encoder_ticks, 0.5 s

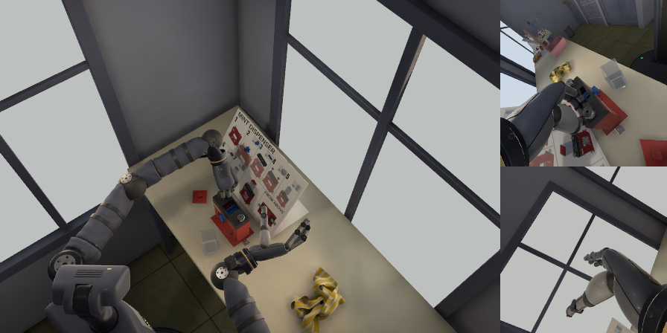R joints 139 51 -106 126 -152 85 7, 549 -207 551, 89 39 23, 40 -92 -1, 96, tips 15 -12 123, 21 106 124, 4 106 125, -13 107 122, -28 104 102. L joints 89 19 -72 42 114 -99 -86, 630 127 168, 1 -2 -100, 40 92 -1, 1, tips 6 -40 121, 24 -61 125, 5 -50 121, -10 -43 56, -22 -42 51. Torso joints 667. Base. Camera 68 -523 1686, 40 36 -84, 68 -74 0
3635,2631,845,3486,317,3018,2128,96,15,-12,123,21,106,124,4,106,125,-13,107,122,-28,104,102,3061,2265,1233,2523,3345,918,1073,1,6,-40,121,24,-61,125,5,-50,121,-10,-43,56,-22,-42,51,667,0,0,2048

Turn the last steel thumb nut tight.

3636,2626,846,3487,318,3022,2129,96,15,-12,123,21,106,124,4,106,125,-13,107,122,-28,104,102,3062,2262,1235,2515,3344,905,1060,1,17,-60,114,22,-45,121,6,-43,120,-10,-43,56,-21,-41,51,667,0,0,2049
